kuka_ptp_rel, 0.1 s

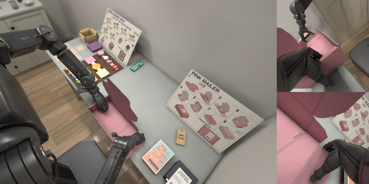R joints -12 30 -21 108 4 -55 34, 391 -222 14, -5 0 -100, 100 -1 -5, 81, tips 13 -11 103, 18 89 104, 3 90 105, -10 90 102, -23 87 86. L joints 66 38 -122 96 -82 16 130, 362 88 24, -2 0 -100, 1 100 0, 72, tips 13 4 104, 17 -79 107, 3 -83 105, -10 -83 102, -23 -81 89. Torso joints 861. Base. Camera 218 -381 858, 41 39 -82, 74 -67 5

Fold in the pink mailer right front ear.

R: PTP_REL {A1 0.21, A2 0.24, A3 0.13, A4 0.96, A5 0.39, A6 -1.04, A7 -0.08}
L: PTP_REL {A1 -0.27, A2 -0.01, A3 0.18, A4 -0.26, A5 0.25, A6 0.04, A7 -0.45}
